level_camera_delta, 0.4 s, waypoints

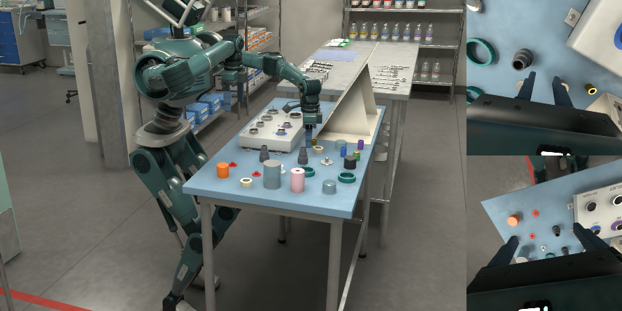R -10 506 1692, 0 100 0, 38 0 93, 110. L 259 666 1707, 0 100 0, 12 0 99, 35. Base. Camera 728, -1 38 92, 100 3 0

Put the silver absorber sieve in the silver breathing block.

R500500500 L500500500500500500500 B535488500
